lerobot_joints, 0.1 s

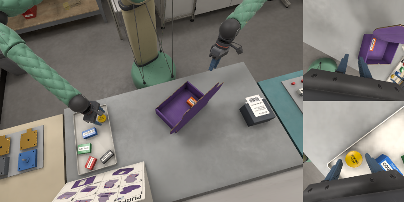R joints 41 88 -74 104 86 -49 -35, 555 -656 887, 11 14 -98, 76 -65 -1, 69. L joints 71 39 -90 113 65 -63 88, 703 10 1010, 20 -34 -92, 15 -92 37, 30. Torso joints 852. Base. Camera 1020 -512 1802, -39 16 -91, 53 84 -8
{"right_j1.pos": 40.9, "right_j2.pos": 88.0, "right_j3.pos": -74.2, "right_j4.pos": 103.9, "right_j5.pos": 86.2, "right_j6.pos": -49.4, "right_j7.pos": -35.1, "right_grip.pos": 63, "left_j1.pos": 71.4, "left_j2.pos": 39.1, "left_j3.pos": -89.9, "left_j4.pos": 113.3, "left_j5.pos": 65.0, "left_j6.pos": -62.5, "left_j7.pos": 87.6, "left_grip.pos": 28, "t1.pos": 852.2, "forward.pos": 0.0, "left.pos": 0.0, "turn_left.pos": 0.0}

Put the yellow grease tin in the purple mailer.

{"right_j1.pos": 40.2, "right_j2.pos": 87.1, "right_j3.pos": -74.6, "right_j4.pos": 103.1, "right_j5.pos": 85.2, "right_j6.pos": -48.4, "right_j7.pos": -34.2, "right_grip.pos": 26, "left_j1.pos": 71.4, "left_j2.pos": 39.2, "left_j3.pos": -89.9, "left_j4.pos": 113.4, "left_j5.pos": 65.0, "left_j6.pos": -62.5, "left_j7.pos": 87.7, "left_grip.pos": 28, "t1.pos": 852.3, "forward.pos": 0.0, "left.pos": 0.0, "turn_left.pos": 0.0}
